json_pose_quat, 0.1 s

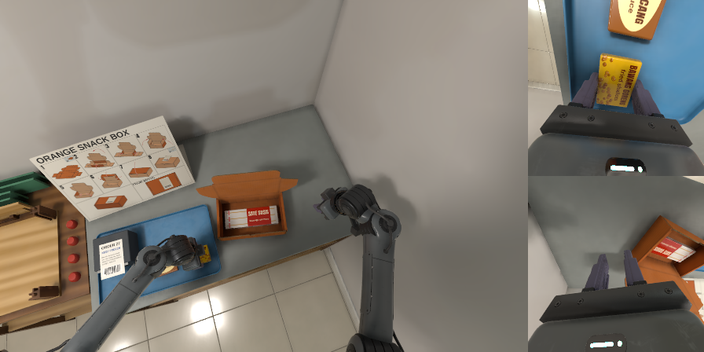R 481 -127 160, 19 25 -95, -80 61 0, 30. L 242 263 19, 0 0 -100, 86 51 0, 59. Base. Head 12 68. Camera 216 12 977, 37 8 -93, 21 -98 0
{"right": {"position": [0.481, -0.127, 0.160], "rotation": [0.142, -0.439, 0.885, 0.070], "gripper": 0.030}, "left": {"position": [0.242, 0.263, 0.019], "rotation": [0.001, 0.495, 0.869, 0.001], "gripper": 0.059}, "base": [0.000, 0.000, 0.000], "head": [0.209, 1.186]}

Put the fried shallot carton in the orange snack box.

{"left": {"position": [0.242, 0.263, 0.020], "rotation": [0.001, 0.496, 0.868, 0.001], "gripper": 0.058}, "head": [0.206, 1.186]}
